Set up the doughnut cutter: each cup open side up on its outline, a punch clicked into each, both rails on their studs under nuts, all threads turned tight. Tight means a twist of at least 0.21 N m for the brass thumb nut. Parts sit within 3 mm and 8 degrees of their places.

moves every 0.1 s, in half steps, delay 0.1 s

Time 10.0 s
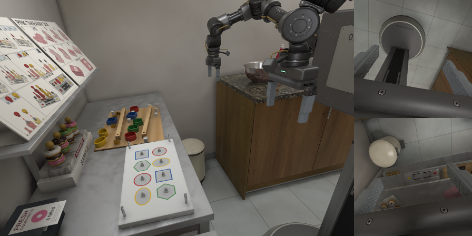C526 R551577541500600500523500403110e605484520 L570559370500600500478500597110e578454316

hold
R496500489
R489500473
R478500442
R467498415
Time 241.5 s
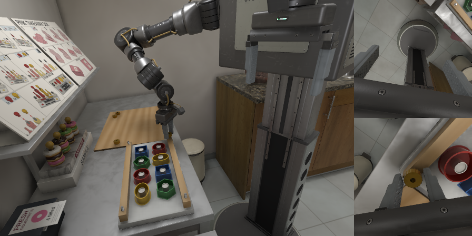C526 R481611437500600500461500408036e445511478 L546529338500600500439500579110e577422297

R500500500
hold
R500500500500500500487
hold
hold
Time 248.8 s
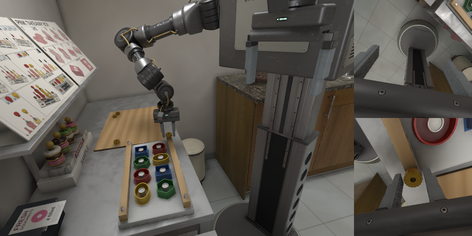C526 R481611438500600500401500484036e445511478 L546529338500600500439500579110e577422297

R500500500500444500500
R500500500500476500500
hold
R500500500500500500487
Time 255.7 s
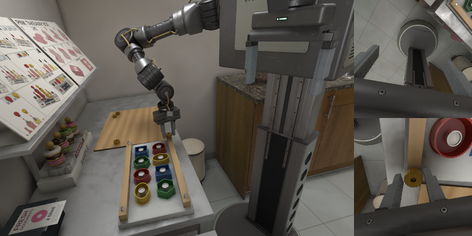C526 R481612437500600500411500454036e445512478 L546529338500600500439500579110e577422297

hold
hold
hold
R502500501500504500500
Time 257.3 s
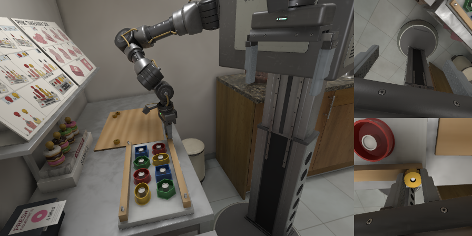C526 R481612437500600500473500596026e446512478 L546529338500600500439500579110e577422297

R503500500500626500500e498500499
R503500500500626500500
R503500500500626500500
R503500500500624500500e500502503
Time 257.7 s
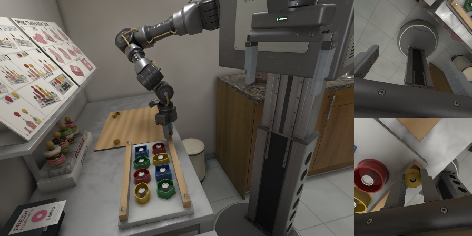C526 R481612438500600500553500585026e446512479 L546529338500600500439500579110e577422297

R503500500500624500500
R501500498500626500500
R501500498500626500500e499500502
R501500498500624500500
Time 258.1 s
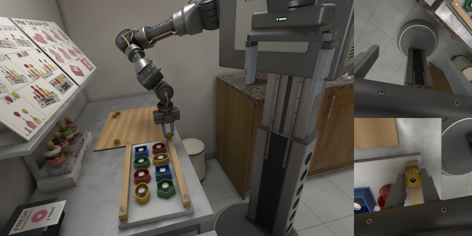C526 R481612438500600500598500518026e446513479 L546529338500600500439500579110e577422297

R501500498500612500500
R500500500500592500500
R500500500500570500500e500498497
R500500500500554500500
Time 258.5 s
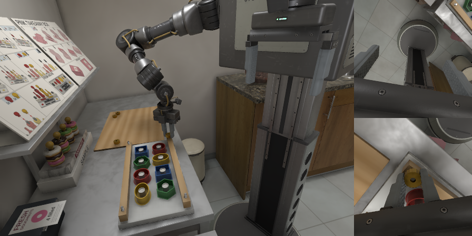C526 R481612438500600500585500448026e446513480 L546529338500600500439500579110e577422297

R500500500500532500500
hold
hold
hold
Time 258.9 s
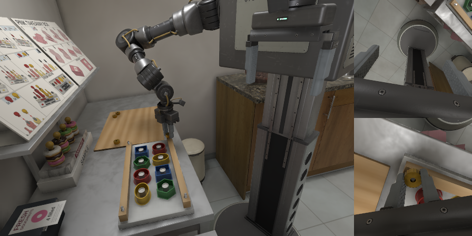C526 R481612438500600500571500429026e446513479 L546529338500600500439500579110e577422297

R500500500500502500511
hold
hold
hold
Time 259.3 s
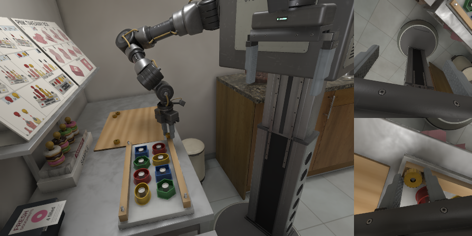C526 R481612437500600500570500428037e446513479 L546529338500600500439500579110e577422297

R500488500
R500470500
R486462501500494500500
R461472506500484500500
R431486510500474500505
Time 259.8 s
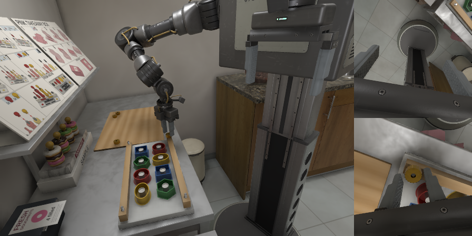C526 R481608438500600500570500429037e446510480 L546529338500600500439500579110e577422297

R408496514500466500500
R395498513500462500500
R392500514500460500500
R392500514500460500500e505476519
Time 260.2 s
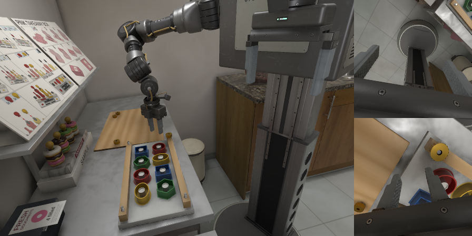C526 R465606440501600500583500445042e447504489 L546529338500600500439500579110e577422297

R393500515500460503500e501476511
R392498514500460503500
R392498516502458501500
R391500515500458500500
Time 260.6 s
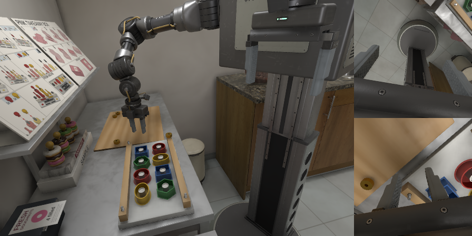C526 R444606442500600500595500468042e448500492 L546529338500600500439500579110e577422297

R393502515500460500500
R403510513499464502500
R417524511500468503500
R443534509502476501500
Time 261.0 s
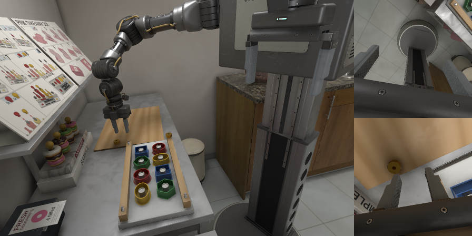C526 R424606445501600500600499494042e446500488 L546529338500600500439500579110e577422297

R471536504
R489526501
hold
R500502500499500502500
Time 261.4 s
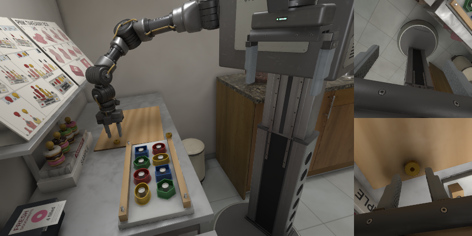C526 R416613446501600500600499505042e445503483 L546529338500600500439500579110e577422297

hold
hold
R500510500
R500522500
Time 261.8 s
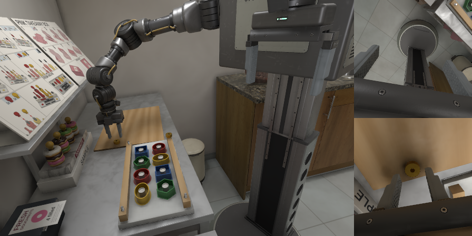C526 R416613446500600500600500505042e445503483 L546529338500600500439500579110e577422297

R500532500
R500534500
R500530500
R500524500
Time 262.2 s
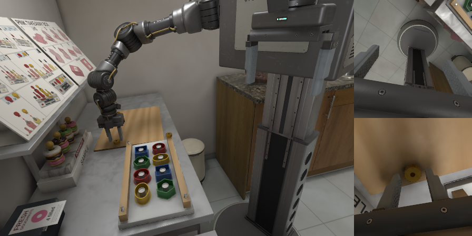C526 R416618446500600500600500505042e445507481 L546529338500600500439500579110e577422297

R500512500
hold
hold
R500498500500500500481
hold
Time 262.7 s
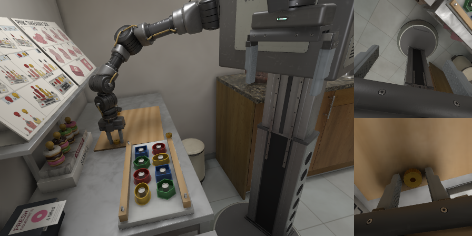C526 R416621446500600500600500505042e445509480 L546529338500600500439500579110e577422297

R500500500
hold
hold
hold
R500492500e497488497
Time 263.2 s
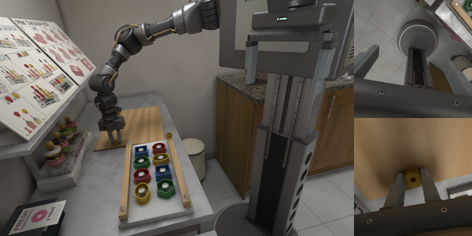C526 R416621446500600500600500505027e445509480 L546529338500600500439500579110e577422297

R500474500
R501450498
R502428501
R503424500500494500500
